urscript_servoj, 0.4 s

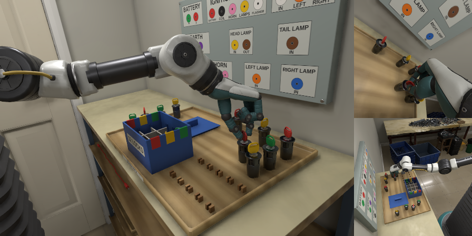R joints 54 22 39 4 -50 -1, 668 -515 943, 7 -19 -98, 96 -27 12, 1, tips 15 34 124, 16 58 126, 6 43 74, -10 40 66, -21 39 60. Torso joints 391. Base. Camera 318 -825 1163, 47 81 -35, 84 -54 -11
servoj([0.9488, 0.3852, 0.6737, 0.0688, -0.8690, -0.0204])
rq_move(252)
set_thumb([0.015, 0.034, 0.124])
set_index([0.016, 0.058, 0.126])
set_middle([0.006, 0.043, 0.074])
set_ring([-0.010, 0.040, 0.066])
set_little([-0.021, 0.039, 0.060])
set_torso([0.391])
set_base([0.000, 0.000, 0.0000])

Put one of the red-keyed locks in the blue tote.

servoj([0.9485, 0.3838, 0.6628, 0.0677, -0.8579, -0.0197])
rq_move(254)
set_thumb([0.015, 0.039, 0.124])
set_index([0.017, 0.051, 0.125])
set_ring([-0.010, 0.040, 0.065])
set_little([-0.022, 0.039, 0.060])
set_base([0.000, 0.000, 0.0001])
